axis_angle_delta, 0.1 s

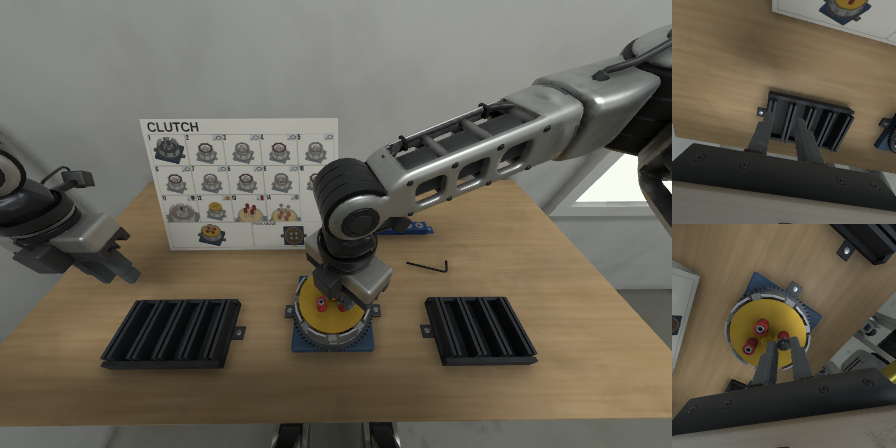R 283 -13 962, 0 0 -100, -70 -72 0, 18. L 310 360 982, 0 0 -100, 0 -100 0, 30. Base. Head 0 47. Camera 120 0 1310, 68 0 -73, 0 -100 0

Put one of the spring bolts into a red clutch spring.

right position: 0.0 0.0 0.2; rotation: 0.00 0.00 1.00 30.2; gripper: 2.1
left position: 0.0 0.0 0.0
base: 0.0 0.0 0.0
